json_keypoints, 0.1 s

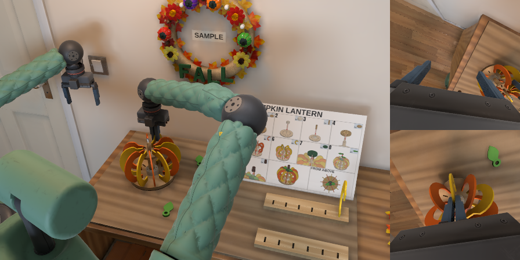R 713 277 153, 0 0 -100, 29 -96 0, 4. L 639 574 265, 0 0 -100, 42 -91 0, 110. Camera -173 -580 1022, 66 49 -57, 57 -82 -5
{"right": {"points": [713.1, 276.1, 272.8, 709.7, 288.2, 152.9, 716.7, 264.9, 152.8]}, "left": {"points": [638.8, 574.4, 384.9, 666.7, 515.3, 265.1, 611.5, 633.0, 264.6]}}

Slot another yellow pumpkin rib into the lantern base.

{"right": {"points": [713.1, 275.7, 270.2, 707.8, 293.6, 150.2, 718.5, 257.8, 150.2]}, "left": {"points": [639.0, 574.5, 384.8, 666.9, 515.2, 265.1, 611.8, 633.0, 264.5]}}
